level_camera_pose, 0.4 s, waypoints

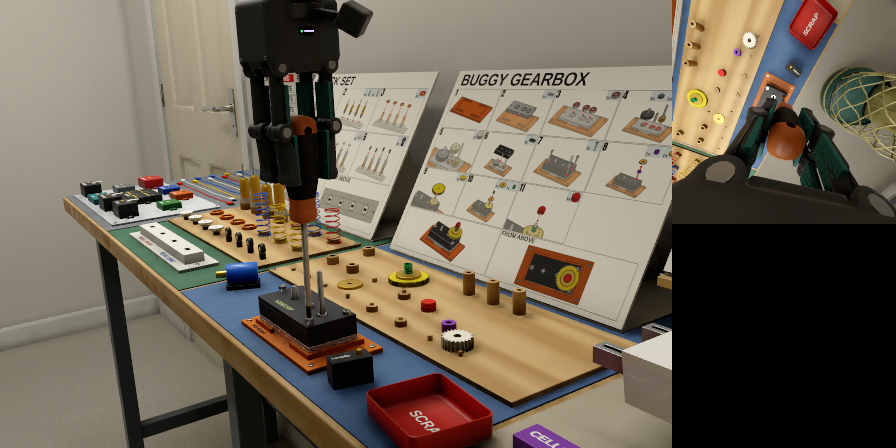R -42 92 639, 0 100 0, -76 0 -64, 30. Camera 291, -1 24 97, 100 6 0
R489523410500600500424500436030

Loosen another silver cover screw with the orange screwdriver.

R490524410500600500498500400021
